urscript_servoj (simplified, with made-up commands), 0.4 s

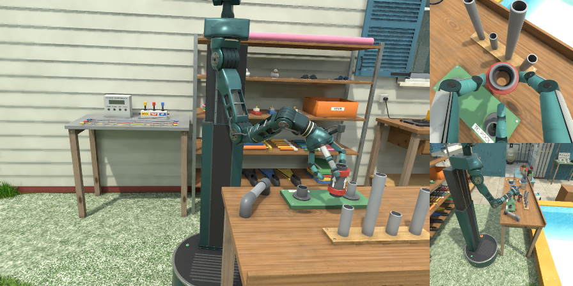R joints -37 21 101 46 -74 103, 459 409 170, 40 46 -79, 40 -87 -30, 68, tips 0 -35 152, 34 20 155, -44 26 153. Torso joints 741. Base. Camera 1332 65 502, -96 -7 -28, -9 100 4
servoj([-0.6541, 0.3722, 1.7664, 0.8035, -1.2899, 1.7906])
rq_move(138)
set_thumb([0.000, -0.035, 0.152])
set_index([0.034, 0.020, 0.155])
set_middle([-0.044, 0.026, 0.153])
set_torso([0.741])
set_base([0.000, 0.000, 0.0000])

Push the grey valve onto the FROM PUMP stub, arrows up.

servoj([-0.8220, 0.4122, 1.7700, 0.8084, -1.3258, 1.8154])
rq_move(164)
set_thumb([0.000, -0.024, 0.148])
set_index([0.021, 0.012, 0.152])
set_middle([-0.044, 0.025, 0.153])
set_base([0.000, 0.000, 0.0001])
